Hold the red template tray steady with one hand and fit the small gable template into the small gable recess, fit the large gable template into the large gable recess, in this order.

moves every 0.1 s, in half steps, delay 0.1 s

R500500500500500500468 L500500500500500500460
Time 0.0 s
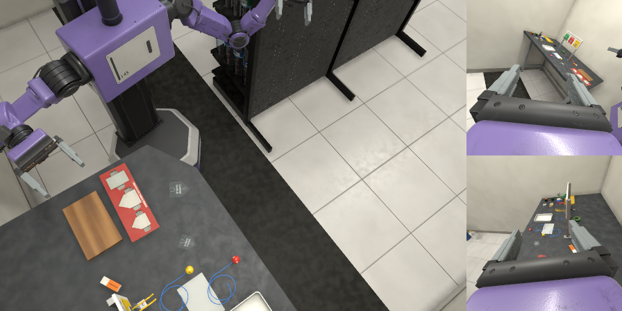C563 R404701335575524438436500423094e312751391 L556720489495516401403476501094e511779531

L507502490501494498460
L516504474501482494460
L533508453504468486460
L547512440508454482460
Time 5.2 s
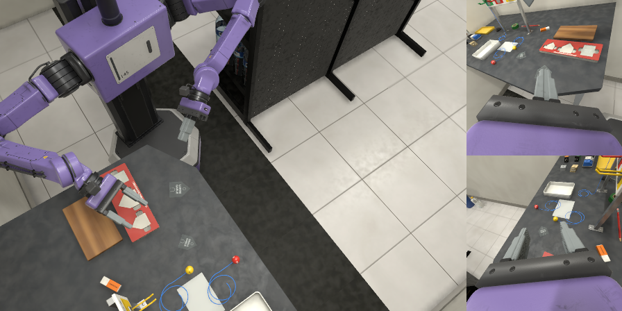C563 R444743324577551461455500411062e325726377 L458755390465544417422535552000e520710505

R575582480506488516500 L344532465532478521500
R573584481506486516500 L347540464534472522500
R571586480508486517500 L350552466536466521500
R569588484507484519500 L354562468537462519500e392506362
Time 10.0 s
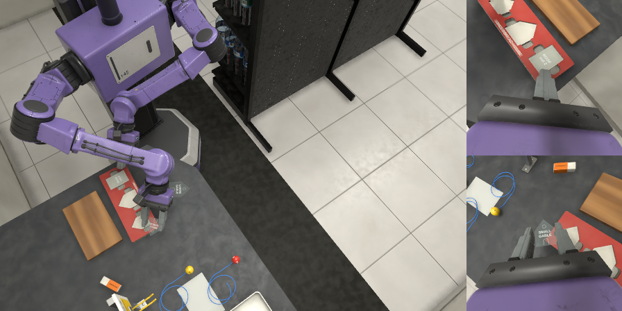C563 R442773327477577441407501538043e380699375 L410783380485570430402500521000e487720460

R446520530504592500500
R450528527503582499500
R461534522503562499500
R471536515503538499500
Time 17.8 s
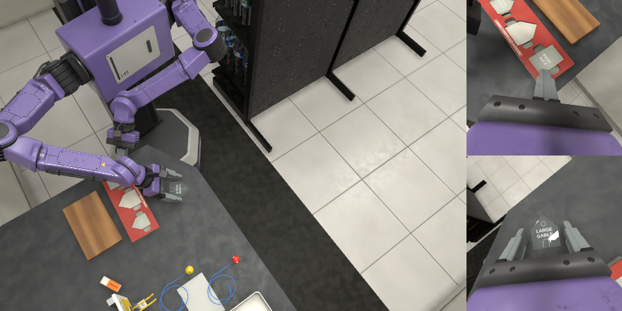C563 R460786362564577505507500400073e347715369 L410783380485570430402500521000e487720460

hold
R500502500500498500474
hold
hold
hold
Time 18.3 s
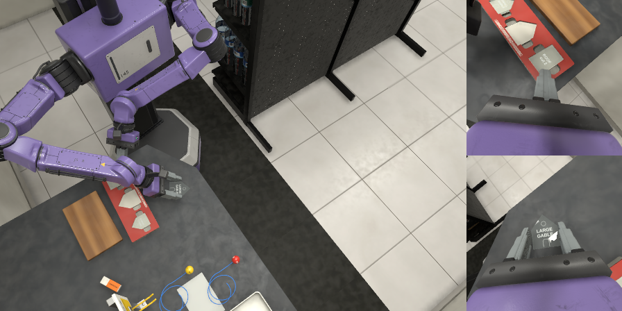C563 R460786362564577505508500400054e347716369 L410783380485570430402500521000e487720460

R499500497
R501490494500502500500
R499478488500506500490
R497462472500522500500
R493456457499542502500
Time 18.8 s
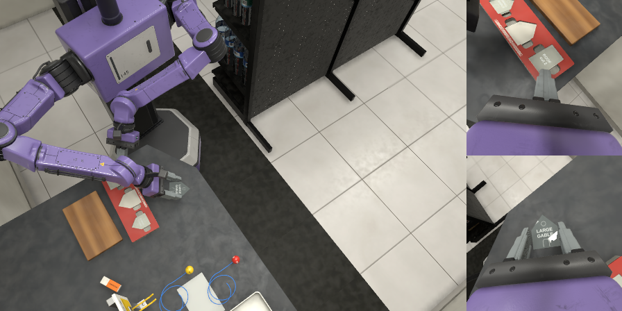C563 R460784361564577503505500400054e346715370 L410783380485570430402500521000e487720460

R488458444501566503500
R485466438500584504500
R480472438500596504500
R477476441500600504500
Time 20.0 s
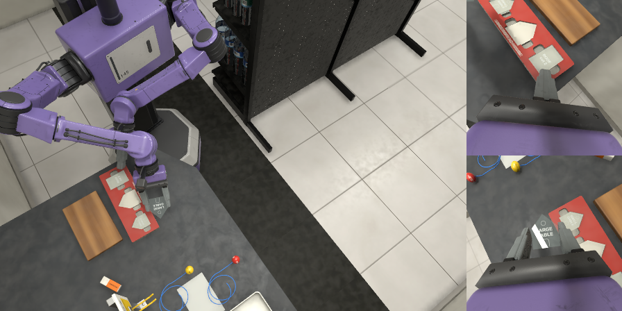C563 R445774342506580441400501491054e367692378 L410783380485570430402500521000e487720460

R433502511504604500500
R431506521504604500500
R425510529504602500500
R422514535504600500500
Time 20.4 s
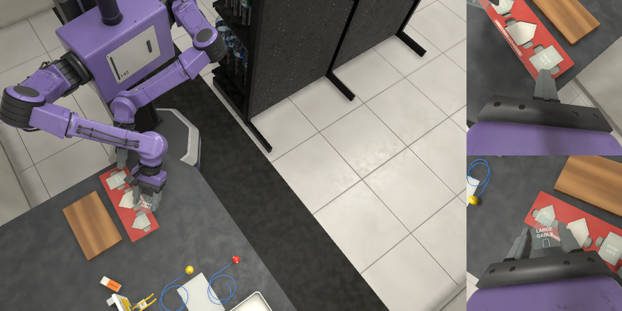C563 R434774344474582449412501547054e374690380 L410783380485570430402500521000e487720460

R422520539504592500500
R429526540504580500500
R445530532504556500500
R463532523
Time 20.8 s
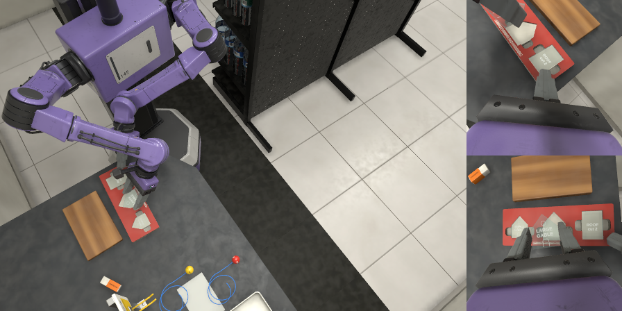C563 R422777350454583467442501581054e374692378 L410783380485570430402500521000e487720460

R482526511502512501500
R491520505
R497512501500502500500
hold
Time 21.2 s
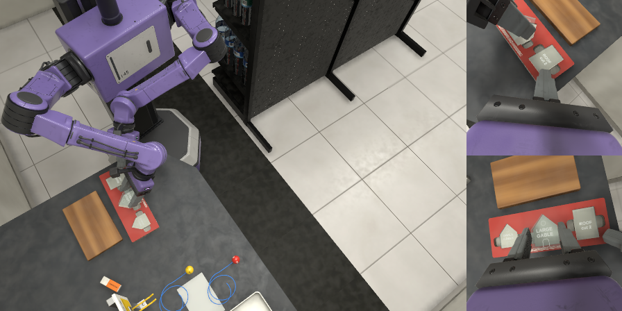C563 R420781352452583470447500585054e374694377 L410783380485570430402500521000e487720460

R500504500
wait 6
R499508497
R500516496
R498518495
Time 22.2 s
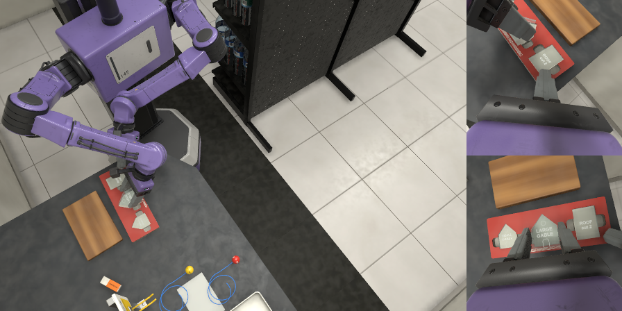C563 R420782352453583470447500585054e374694377 L410783380485570430402500521000e487720460

R497514497
R497508497
R496506498499500502500
R497504497498500504500
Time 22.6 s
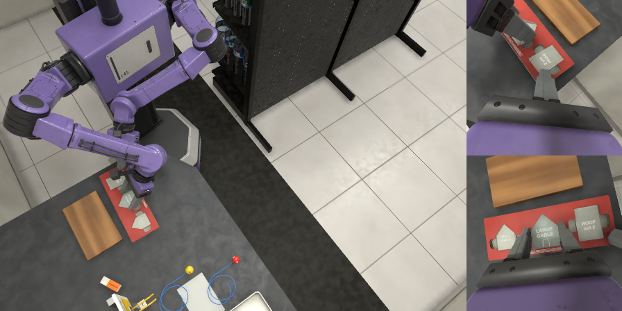C563 R419784351453583470447500585054e374695376 L410783380485570430402500521000e487720460

R499504497497500507500
R501504498
R501504498
R501504498
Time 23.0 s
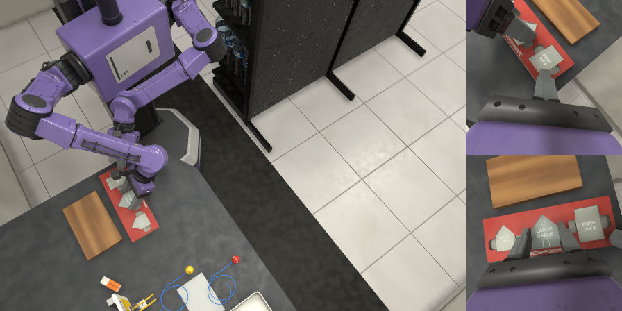C563 R419784351450581469447500585054e376695376 L410783380485570430402500521000e487720460

hold
hold
R501504498500500500510
R501504498500500500508
hold
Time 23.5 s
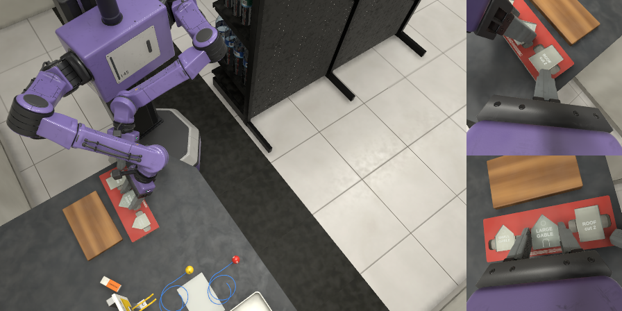C563 R419784351450581469447500585064e376695376 L410783380485570430402500521000e487720460

hold
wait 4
R500490500
R500478500
R504456500500498500500
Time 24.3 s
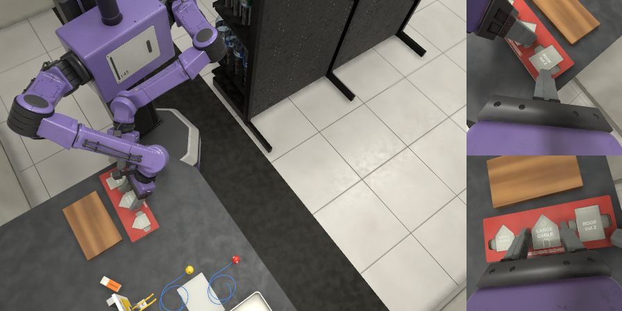C563 R419783351450581469447500585062e376695377 L410783380485570430402500521000e487720460

R511438501499494502500 L501506498
R522426504497484505500 L500498500
R532422508495474506500e514452542 L502488501
R537426511494470508500 L507468510
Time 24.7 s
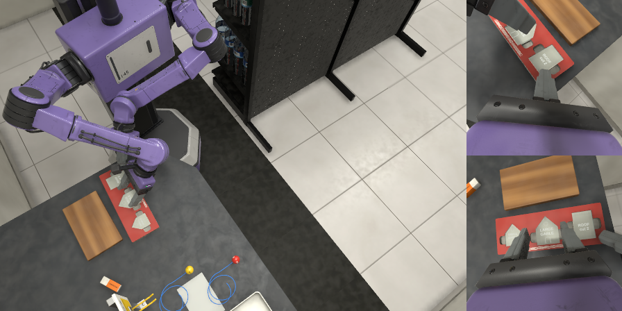C563 R422773352451579464441500581062e376689381 L410783380485570431402500521000e487719460

R535434510494472508500 L516446523
R529448509495480506500 L527434546e539460536
R519462507 L539432560e551456548
R512478503 L541440563e553460553
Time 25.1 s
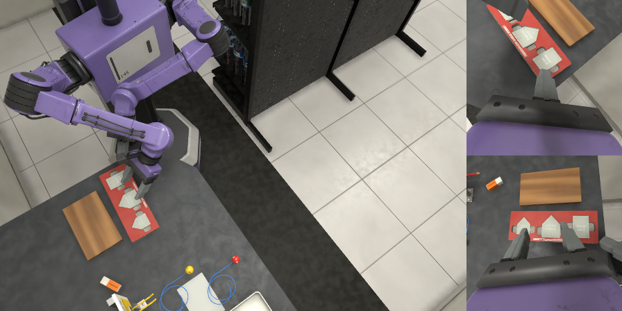C563 R427763353453577456431500573062e378684386 L413774386485570431402500521000e492713465

R506490501500498500500 L539448560e547466550
R502496501 L529460547e533472542
L521472532e523480531
L512484517e512488517
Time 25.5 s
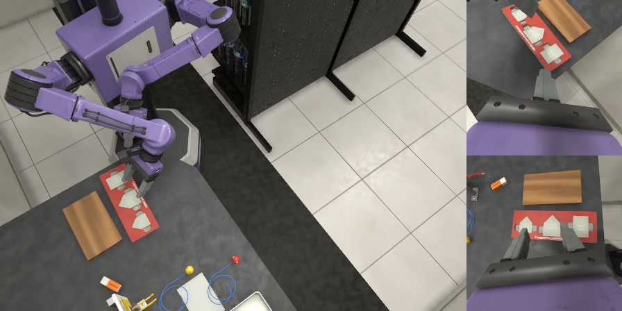C563 R428762353454577455431500572062e378683387 L419766394485570430402500521000e498708472

hold
hold
hold
hold
L499500502500500500540
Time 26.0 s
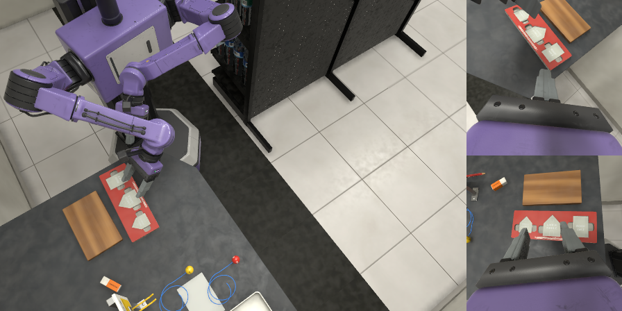C563 R428762353454577455431500572062e378683387 L419765395485571431402500521000e499708473

L499500502500500500540
L500500500500500500540
L500500500500500500527
hold
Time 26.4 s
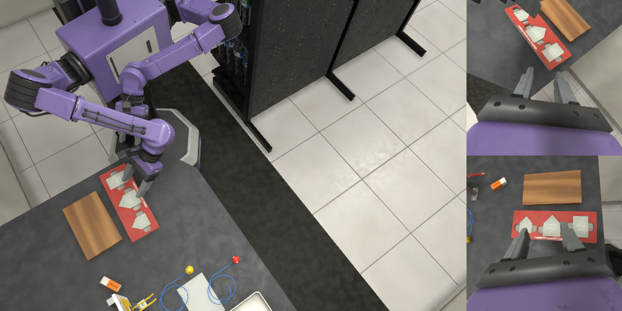C563 R428762353454577455431500572062e378683387 L419765395485571431402500521056e499708473

hold
hold
hold
hold
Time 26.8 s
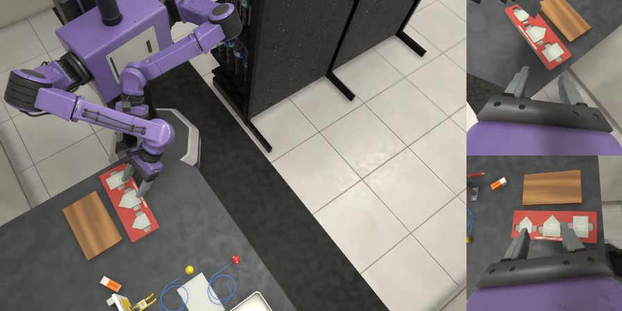C563 R428762353454577455431500572062e378683387 L419765395485571431402500521060e499708473

hold
hold
hold
hold
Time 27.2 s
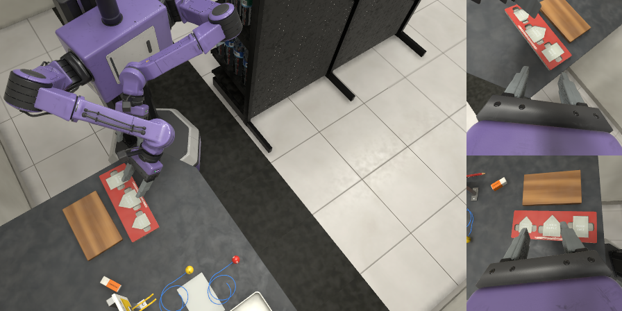C563 R428762353454577455431500572062e378683387 L419765395485571431402500521060e499708473

hold
hold
hold
hold
hold
hold
hold
hold
hold
R500500500
done
